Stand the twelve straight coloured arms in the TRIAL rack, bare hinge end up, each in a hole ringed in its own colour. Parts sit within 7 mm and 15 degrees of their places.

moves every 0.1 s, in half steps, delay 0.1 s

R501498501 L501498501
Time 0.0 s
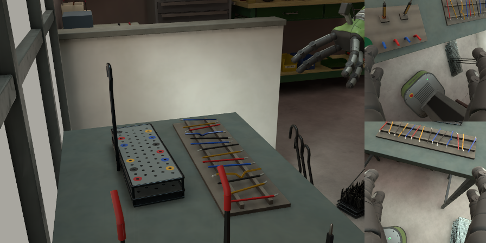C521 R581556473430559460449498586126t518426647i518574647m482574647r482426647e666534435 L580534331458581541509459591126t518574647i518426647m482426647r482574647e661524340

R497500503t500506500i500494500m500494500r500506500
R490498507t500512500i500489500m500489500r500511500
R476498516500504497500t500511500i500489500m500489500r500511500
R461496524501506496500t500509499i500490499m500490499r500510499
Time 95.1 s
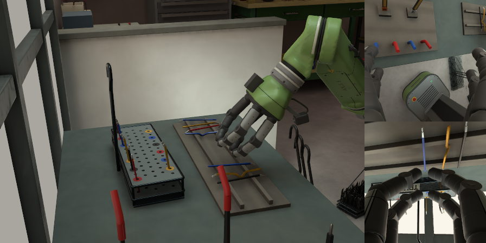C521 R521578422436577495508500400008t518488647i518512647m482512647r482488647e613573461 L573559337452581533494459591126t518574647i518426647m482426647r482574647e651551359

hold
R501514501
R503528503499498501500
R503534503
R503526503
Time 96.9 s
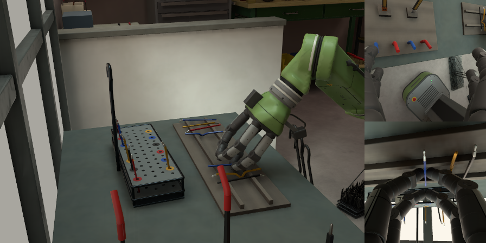C521 R521586422436577493510500400000t518492647i518509647m482507647r482493647e618575464 L573559337452581533494459591126t518574647i518426647m482426647r482574647e651551359

Rt500504498i500494497m500495498r500505498
Rt500504499i500494498
hold
hold
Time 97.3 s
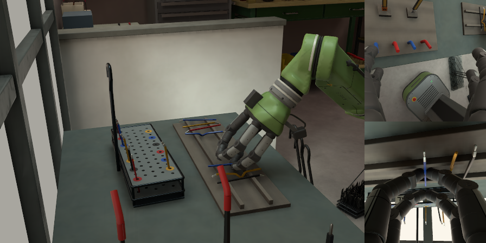C521 R521586422436577493510500400000t518493646i518508646m482506646r482493646e618575464 L573559337452581533494459591126t518574647i518426647m482426647r482574647e651551359

hold
R501488501496504499500
R499476504490508499500
R492460506480516498500
R482450508467526497500
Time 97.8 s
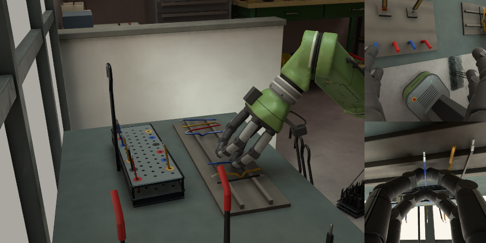C521 R521584423436577493507496400000t518493647i518508647m482506646r482494646e617574464 L573559337452581533494459591126t518574647i518426647m482426647r482574647e651551359

R472446512445544492500e461492488
R465450517425560487500e459492494
R459460517416570481500e459490500
R457466514414570477500e459486503
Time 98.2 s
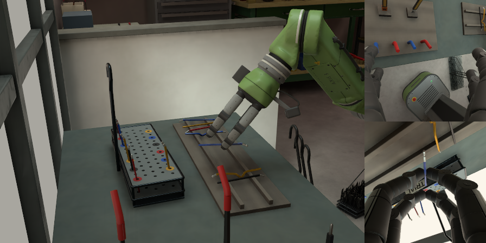C521 R516574425437576483478462410000t518493647i518508647m482506646r482494646e610573462 L573559337452581533494459591126t518574647i518426647m482426647r482574647e651552359

R456472511414570472500e458488504
R456476508414568469500
R455482504417568466500
R453486500418566462500
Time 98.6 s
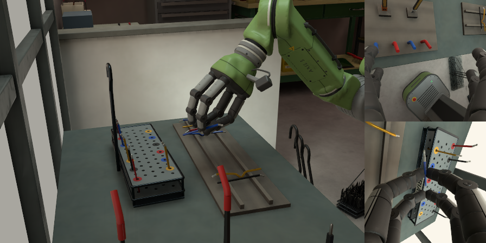C521 R506568426440573468434432467000t518493647i518508647m482506646r482494646e602570463 L573559337452581533494459591126t518574647i518426647m482426647r482574647e651551359

R453488494418566456500
R454492490421564453500
R456496486426560453500
R457502482432552455500
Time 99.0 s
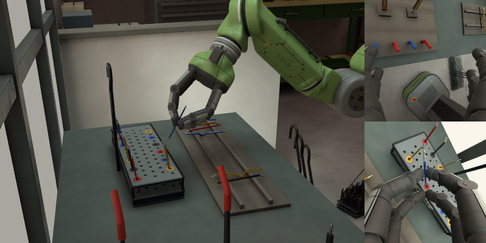C521 R496566425444569454417458537000t518493647i518508647m482506646r482494646e594567464 L573559337452581533494459591126t518574647i518426647m482426647r482574647e651551359

R471506484449538466500
R486508489470524477500
R497504494487510491500
R501500499496504499500
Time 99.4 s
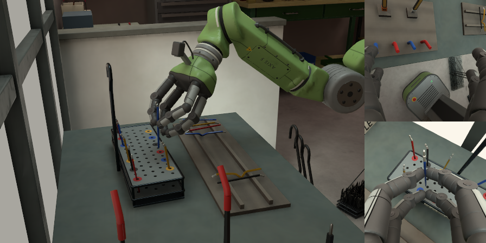C521 R490567421447565445427498568000t518493647i518508647m482506646r482494646e589564465 L573559337452581533494459591126t518574647i518426647m482426647r482574647e651551359

hold
hold
hold
hold
R513506498
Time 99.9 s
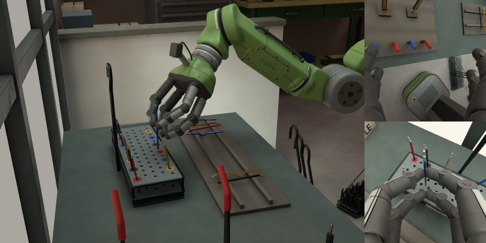C521 R489567421447565445428500569000t518493647i518508647m482506646r482494646e590565465 L573559337452581533494459591126t518574647i518426647m482426647r482574647e651551359

R520512497
R518518498499500499500
R511518500
R507518501
